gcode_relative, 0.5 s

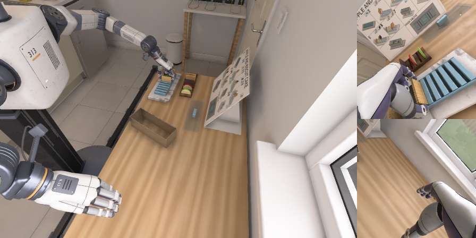R 369 -432 250, 0 0 -100, 100 0 0, 96, tips 15 -12 123, 21 106 124, 4 106 125, -13 107 122, -28 104 102. L 543 352 59, 0 1 -100, -95 31 0, 41, tips 15 -9 124, 15 -85 125, 6 -45 63, -10 -43 56, -22 -42 51. Base. Camera 562 -599 732, 5 67 -74, 100 -4 3

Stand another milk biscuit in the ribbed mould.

T2 G91 G1 X2.9 Y0.3 Z43.0 A0.0 B0.0 C0.0 S50.9
T2 M100 (thumb) 0.0 5.5 0.1
T2 M100 (index) -0.1 -5.6 0.0
T2 M100 (middle) 0.0 0.9 9.8
T2 M100 (ring) 0.3 2.8 7.9
T2 M100 (little) 1.2 3.8 5.4
